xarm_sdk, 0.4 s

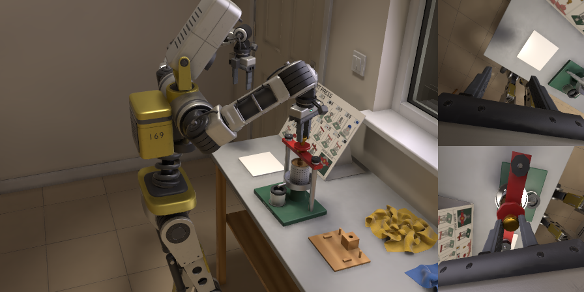R 441 -82 274, 1 0 -100, -89 -46 0, 28. L 370 335 322, 0 0 -100, 35 -94 0, 68. Base. Camera -305 -1435 1074, 27 83 -48, 95 -31 -1
right.set_servo_cartesian([441.0, -82.5, 274.3, -179.8, -0.2, -62.4])
right.set_gripper_position(218)
left.set_servo_cartesian([370.0, 335.2, 321.7, -179.9, 0.2, 20.7])
left.set_gripper_position(528)
base.move(0.0, 0.0, 0.0)

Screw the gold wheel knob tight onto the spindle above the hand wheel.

right.set_servo_cartesian([440.0, -82.8, 273.3, -179.9, 0.1, -95.1])
right.set_gripper_position(334)
left.set_servo_cartesian([370.0, 335.2, 322.1, -179.9, 0.2, 20.7])
